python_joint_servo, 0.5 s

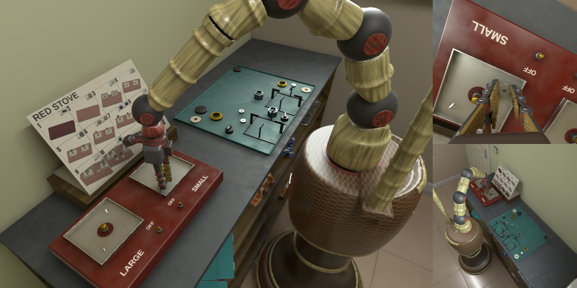R joints -23 24 28 84 0 44 -170, 596 242 105, 0 0 -100, -23 97 0, 22. Torso joints 257. Base. Camera 235 768 816, 24 -70 -67, -95 -31 -2
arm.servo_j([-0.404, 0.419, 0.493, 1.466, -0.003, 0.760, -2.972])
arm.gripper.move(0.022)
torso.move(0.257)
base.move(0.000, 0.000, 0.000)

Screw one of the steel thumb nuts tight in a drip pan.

arm.servo_j([-0.402, 0.423, 0.496, 1.465, -0.002, 0.754, -2.973])
arm.gripper.move(0.010)
